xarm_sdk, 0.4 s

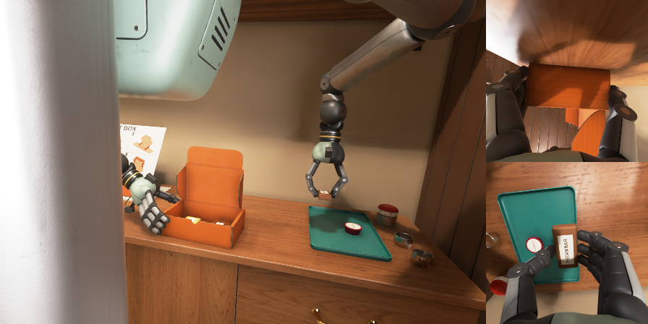R 496 -380 130, -15 2 -99, 16 99 0, 32, tips 0 -26 145, 23 23 147, 0 24 147, -23 24 147. L 440 61 37, -13 -81 -57, 99 -16 0, 123, tips 0 75 144, 23 -65 147, 0 -65 147, -23 -65 147. Base. Camera -232 -190 354, 98 7 -21, 9 -99 6
right.set_servo_cartesian([496.5, -379.6, 129.5, -179.9, -8.6, 170.9])
right.set_gripper_position(214)
right.move_thumb(0.0, -26.0, 145.1)
right.move_index(23.0, 23.5, 146.7)
right.move_middle(0.0, 23.5, 146.5)
right.move_ring(-23.0, 23.5, 146.8)
left.set_servo_cartesian([439.6, 60.8, 37.5, -180.0, 55.5, 81.0])
left.set_gripper_position(826)
left.move_thumb(0.0, 75.2, 144.5)
left.move_index(23.0, -65.2, 146.8)
left.move_middle(0.0, -65.1, 146.5)
left.move_ring(-23.0, -65.3, 146.6)
base.move(0.0, 0.0, 0.0)

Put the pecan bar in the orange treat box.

right.set_servo_cartesian([423.3, -281.5, 129.4, -179.8, -8.5, 170.6])
right.set_gripper_position(117)
right.move_thumb(0.0, -16.7, 142.6)
right.move_index(23.0, 18.6, 145.7)
right.move_middle(0.0, 18.7, 145.5)
right.move_ring(-23.0, 18.7, 145.8)
left.set_servo_cartesian([439.5, 60.6, 36.8, -180.2, 55.5, 80.8])
left.set_gripper_position(723)
left.move_thumb(0.0, 51.5, 151.4)
left.move_index(23.0, -47.1, 149.9)
left.move_middle(0.0, -50.0, 149.7)
left.move_ring(-23.0, -56.2, 148.7)
base.move(0.1, -0.1, 0.0)
